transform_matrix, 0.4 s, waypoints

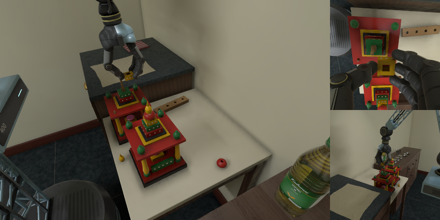R 572 59 1053, 6 0 -100, 100 6 6, 31, tips 0 -26 176, 30 21 177, 0 29 178, -30 21 177. Base. Camera 504 -579 1364, 24 74 -63, 93 -36 -7
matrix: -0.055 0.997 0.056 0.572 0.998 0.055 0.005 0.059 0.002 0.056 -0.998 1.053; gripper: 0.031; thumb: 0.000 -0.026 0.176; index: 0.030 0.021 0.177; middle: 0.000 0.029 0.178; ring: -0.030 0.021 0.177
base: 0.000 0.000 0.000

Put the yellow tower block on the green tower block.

matrix: -0.055 0.997 0.045 0.541 0.998 0.055 0.005 0.079 0.002 0.046 -0.999 1.052; gripper: 0.016; thumb: 0.000 -0.021 0.174; index: 0.030 0.022 0.177; middle: 0.000 0.019 0.175; ring: -0.030 0.022 0.177
